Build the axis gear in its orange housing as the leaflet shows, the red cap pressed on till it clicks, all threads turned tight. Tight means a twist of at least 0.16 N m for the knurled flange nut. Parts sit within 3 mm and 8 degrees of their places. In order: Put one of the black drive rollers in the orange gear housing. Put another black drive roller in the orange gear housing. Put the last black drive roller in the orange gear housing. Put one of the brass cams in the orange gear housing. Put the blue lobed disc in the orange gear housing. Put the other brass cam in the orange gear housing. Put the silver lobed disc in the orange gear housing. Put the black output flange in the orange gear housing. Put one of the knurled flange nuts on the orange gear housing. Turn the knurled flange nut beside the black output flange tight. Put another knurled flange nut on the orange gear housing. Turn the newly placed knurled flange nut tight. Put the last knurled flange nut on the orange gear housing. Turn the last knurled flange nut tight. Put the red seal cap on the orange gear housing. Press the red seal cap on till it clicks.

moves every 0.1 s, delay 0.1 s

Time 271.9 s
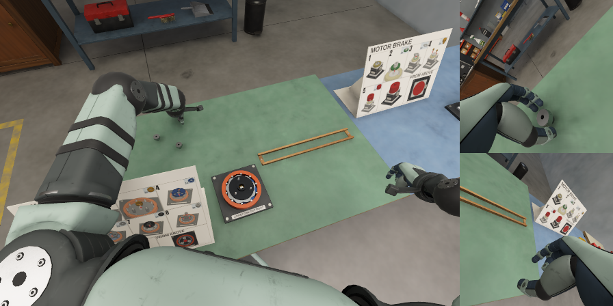C561 R612636303500600500537500593020t512516604i513562605m505536562r492534555e601522255 L446671392500600500543500410037t513486605i520437605m505436605r492466555e447573322 E512560

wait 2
Lt500498500i500501500m500502500
Lt500494500i500505500m500505500
Lm500505500
Lt500495500i500504500m500505500
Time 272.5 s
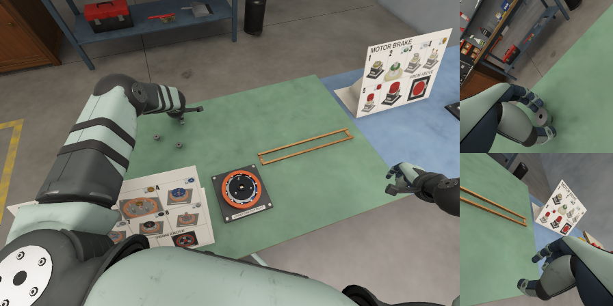C561 R612636303500600500537500593020t512516604i513562605m505536562r492534555e601522255 L446672393500600500543500410031t513483605i520439605m505439605r492466555e447573322 E512560

Lt500495500i500504500m500505500
Lt500495500i500504500m500505500
Lt500495500i500504500m500505500
Lt500498500i500504500m500506500
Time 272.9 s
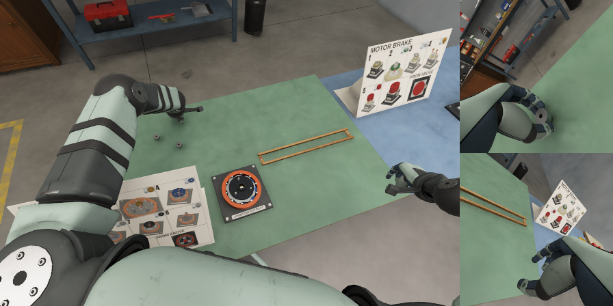C561 R612636303500600500537500593020t512516604i513562605m505536562r492534555e601522255 L446672393500600500543500410021t513478605i520444605m505444606r492466555e447573322 E512560

Lt500500499i500505500m500500499
Lt500494499i499501500m500502499
Lt501488497i499502499m500504498r500500498
Lt501484496i499503499m500506498
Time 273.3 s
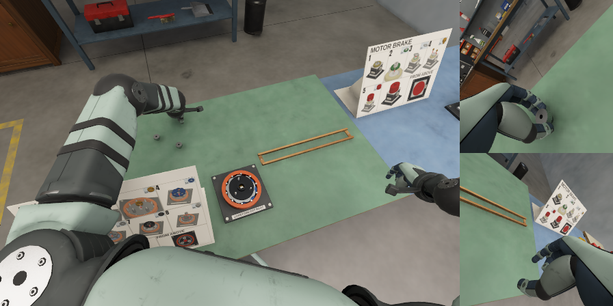C561 R612636303500600500537500593020t512516604i513562605m505536562r492534555e601522255 L446672393500600500543500410019t513478605i520446606m505445605r492466555e447573322 E512560

Lt501489497r500500497
L499495499i499505499
L499489499r500500498
L499481499r500500498
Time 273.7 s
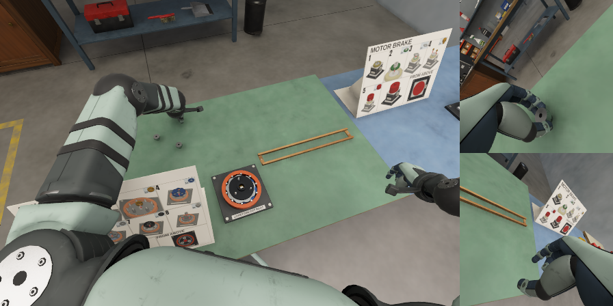C561 R612636303500600500537500593020t512516604i513562605m505536562r492534555e601522255 L446671392500600500543500410018t513476604i520445606m506445605r492466553e447572322 E512560

L499475499
L499468499r500500498
L499464499
L500465499r500500498e493475496
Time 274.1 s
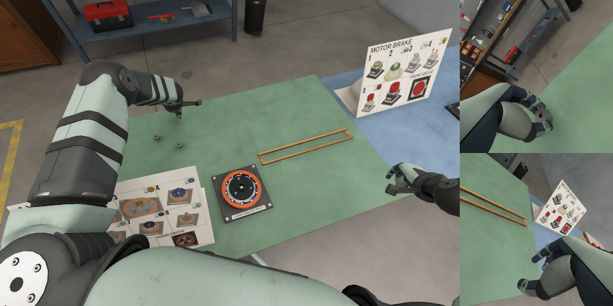C561 R612636303500600500537500593020t512516604i513562605m505536562r492534555e601522255 L446662392500600501543500410018t513476604i520445606m506445605r492466551e445564322 E512560

L499472499
L499483499r500499498
hold
hold
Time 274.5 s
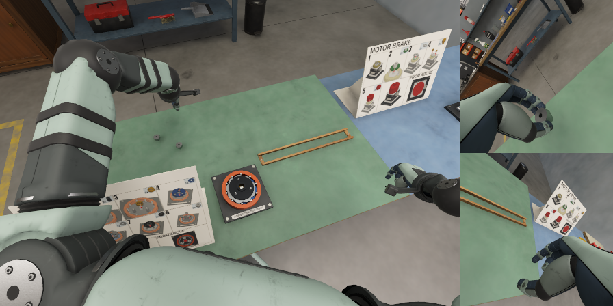C561 R612636303500600500537500593020t512516604i513562605m505536562r492534555e601522255 L446651393500600500543500410018t513476604i520445606m506445605r492465548e442555320 E512560

hold
Lr499499499 B498497500
B493488500
B487475501
